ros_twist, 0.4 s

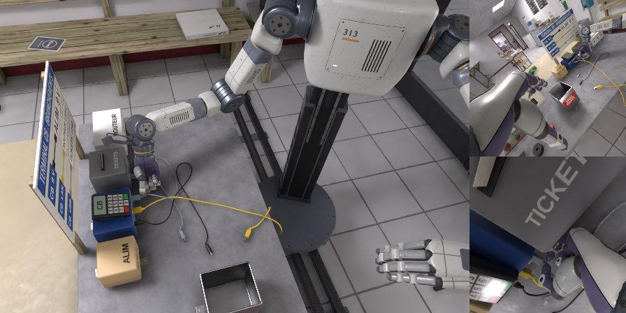R 440 -550 857, 85 33 -40, -35 -19 -92, 0, tips 18 35 106, 19 56 107, 7 44 68, -10 40 62, -21 39 56. L 652 93 1179, -12 -33 -94, -2 94 -33, 96, tips 15 12 123, 21 -106 124, 4 -106 125, -13 -107 122, -28 -104 102. Base. Camera 956 -214 1774, -63 -7 -77, -18 98 6

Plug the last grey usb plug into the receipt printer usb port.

right_twist: {linear: {x: -0.033, y: 0.007, z: 0.051}, angular: {x: -0.24, y: 0.17, z: 0.17}}
right_gripper: {position: 0.011}
right_thumb: {thumb_x: -0.001, thumb_y: -0.005, thumb_z: -0.002}
right_index: {index_x: -0.002, index_y: 0.007, index_z: 0.001}
right_middle: {middle_x: 0.000, middle_y: 0.000, middle_z: 0.007}
right_ring: {ring_x: 0.000, ring_y: 0.000, ring_z: 0.004}
right_little: {little_x: -0.001, little_y: 0.000, little_z: 0.004}
left_twist: {linear: {x: 0.000, y: 0.000, z: 0.000}, angular: {x: 0.00, y: 0.00, z: 0.00}}
left_gripper: {position: 0.096}
left_thumb: {thumb_x: 0.000, thumb_y: 0.000, thumb_z: 0.000}
left_index: {index_x: 0.000, index_y: 0.000, index_z: 0.000}
left_middle: {middle_x: 0.000, middle_y: 0.000, middle_z: 0.000}
left_ring: {ring_x: 0.000, ring_y: 0.000, ring_z: 0.000}
left_little: {little_x: 0.000, little_y: 0.000, little_z: 0.000}
cmd_vel: {linear: {x: 0.000, y: 0.000}, angular: {z: 0.000}}
